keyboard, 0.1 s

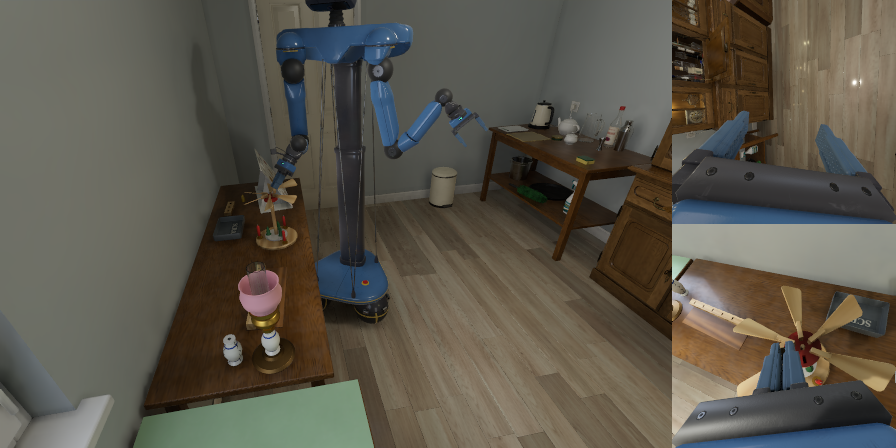R -311 609 1418, -53 74 -41, -61 0 79, 7. L 602 439 1486, 64 74 -21, -74 67 8, 94. Base. Camera 1668, -2 50 86, 100 5 0

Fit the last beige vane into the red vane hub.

R> a3 f2 w7 x7
